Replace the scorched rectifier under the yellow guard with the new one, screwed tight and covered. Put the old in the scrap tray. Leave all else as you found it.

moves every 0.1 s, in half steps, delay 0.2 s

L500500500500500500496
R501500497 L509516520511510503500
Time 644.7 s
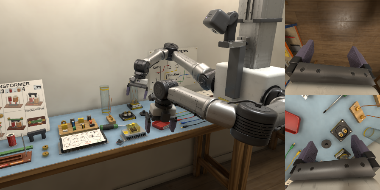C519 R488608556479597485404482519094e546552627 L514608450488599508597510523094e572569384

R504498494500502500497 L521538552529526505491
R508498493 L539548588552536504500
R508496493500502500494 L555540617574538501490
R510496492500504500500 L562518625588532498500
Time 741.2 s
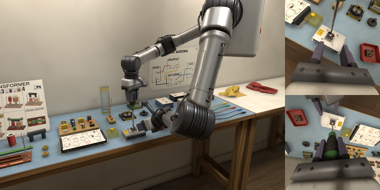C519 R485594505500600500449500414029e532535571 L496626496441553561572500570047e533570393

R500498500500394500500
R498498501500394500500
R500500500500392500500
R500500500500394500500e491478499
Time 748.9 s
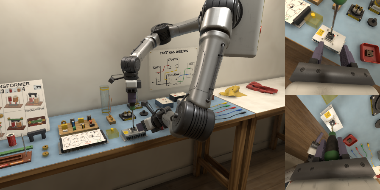C519 R484596505500600500504500600029e526520569 L496626496441553561572500570047e533570393

R500504500500608500500
R500504500500608500500
R501504504498608501500e507514508
R501504504498608501500
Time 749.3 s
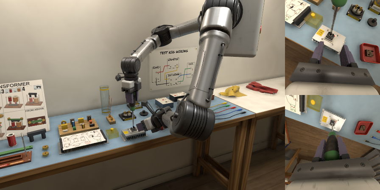C519 R484596505500600501572499570029e527523569 L496626496441553561572500570047e533570393

R500504500500610500500
R502504499500610500500e504516501
R502504499500610500500
R503504501498608501500
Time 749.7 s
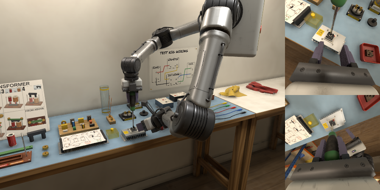C519 R484596505500600501600500497029e528526570 L496626496441553561572500570047e533570394

R503504501498608501500
R503504501498610501500e507518502
R502504499500610500500
R498504501499608498500
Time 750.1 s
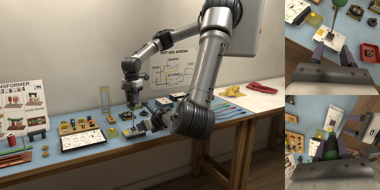C519 R485596506500600500567500426029e530530571 L496626496441553561572500570047e533570393

R497504499499608498500
R499504498500610500500e510522499
R501504497501610502500
R501504502498610501500
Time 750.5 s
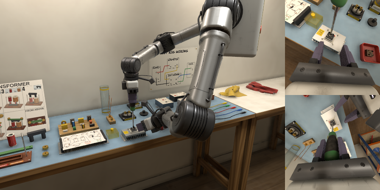C519 R485596505500600501494501400029e531534570 L496626496441553561572500570047e533570393

R499504503498608501500
R499504503498608501500e511524496
R498504501500610500500
R498504501500610500500
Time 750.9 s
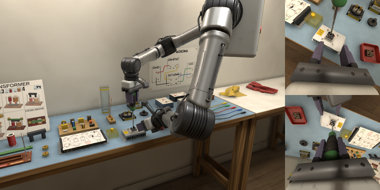C519 R485596505500600500424500435029e534539569 L496626496441553561572500570047e533570393

R500504500501602502500e513526494
R501504502499566503500
hold
R498504501500506500500
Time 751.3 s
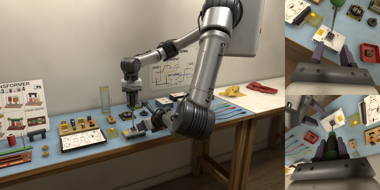C519 R485596505500600501400500504029e536544568 L496626496441553561572500570047e533570393

R498504501500502500500
hold
R501502502
R501496502
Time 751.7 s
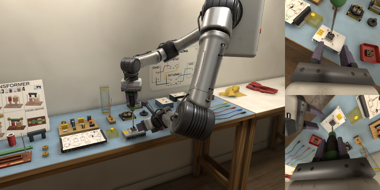C519 R484596505501600500400501508029e536544568 L496626496441553561572500570047e533570393

R498488501500494500500
R500488500500456500500
R500494500500414500500
R501500502500396500500e486470509
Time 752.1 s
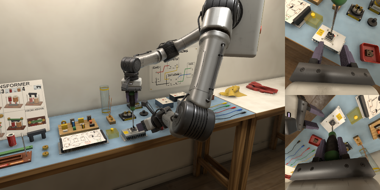C519 R484594505500600500400500495029e536543569 L496626496441553561572500570047e533570393

R502500499500394500500
R500498500500394500500
R503498501500394500500
R501500502500394500500e487472504
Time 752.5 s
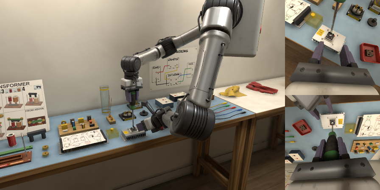C519 R485595505500600500426500433029e533537570 L496626496441553561572500570047e533570393

R501500502500392500500
R496500501499392498500
R498500501499394498500
R500498500500394500500e489476499
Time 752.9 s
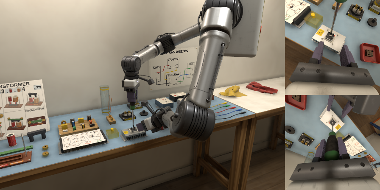C519 R485594506500600500497500400029e531532571 L496626496441553561572500570047e533570393

R504498499501392502500
R500500500500392500500
R500500500500394500500
R498500501500394500500e493482498
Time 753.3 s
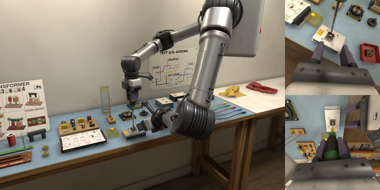C519 R485594506500600500570500429029e529528571 L496626496441553561572500570047e533570393

R500498500500392500500
R499498498500392500500
R499500498500394500500e492480494
R498500501500394500500
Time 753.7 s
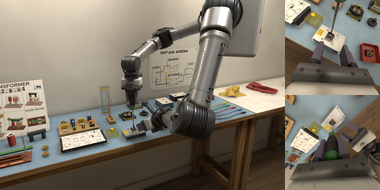C519 R485594506500600500600500501029e528525571 L496626496441553561572500570047e533570393

R498498501500392500500
R502500499500392500500
R499500498500394500500
R497500499500392500500e494484496
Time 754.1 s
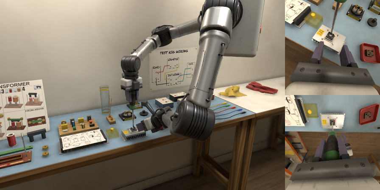C519 R485595506500600500569500572029e527521570 L496626496441553561572500570047e533570394

R499500498500400500500
R502506499500438500500
R500512500500484500500
R500512500500540500500
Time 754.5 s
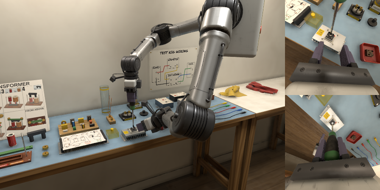C519 R484595505500600500503500600029e526519569 L496626496441553561572500570047e533570393

R500504500500584500500
R501504502498606501500e503510503
R501504502498608501500
R500504500500608500500
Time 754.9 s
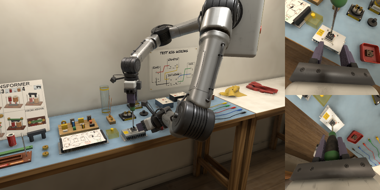C519 R484596505500600500548500588029e526522569 L496626496441553561572500570047e533570393

R502504499500608500500
R503504503498610501500e506518506
R501504502498610501500
R498504501499610498500
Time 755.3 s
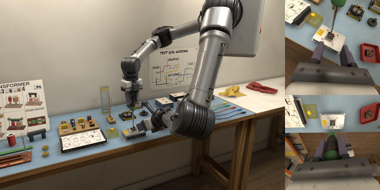C519 R485596505500600501593500537029e528525570 L496626496441553561572500570047e533570394

R502504499500610500500e506516500
R500504500500610500500
R503504501498608501500
R503504501498608501500e508520504
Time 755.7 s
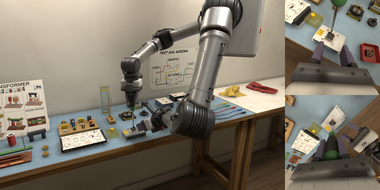C519 R485596505500600501591501458029e529528570 L496626496441553561572500570047e533570394

R500504500500610500500
R498504501499610498500
R500504500500608500500
R501504502498608501500e511524503
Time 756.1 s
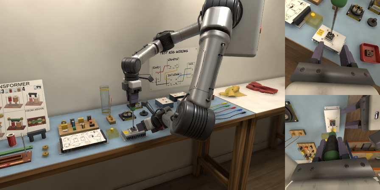C519 R485596505500600501533500406029e531532570 L496626496441553561572500570047e533570394

R501504502498610501500
R500504500500610500500
R500504500500610500500e511524494
R498504501500608500500
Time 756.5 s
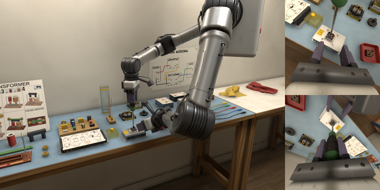C519 R485596505500600500455500411029e533538570 L496626497441553561572500570047e533570393

R499504503498610501500
R500504500501610502500e515528495
R500504500501602502500
R498504501500564500500
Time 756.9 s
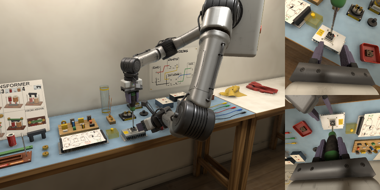C519 R485596505500600500405500470029e536543568 L496626496441553561572500570047e533570394

R499504503498526501500
hold
hold
R500496500
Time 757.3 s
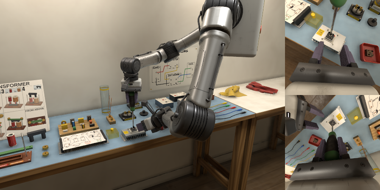C519 R484596505501600500400501508029e537545568 L496626497441553561572500570047e533570394

R502488499501492502500
R500488500500456500500
R501496502500416500500e484472509
R500498500500398500500
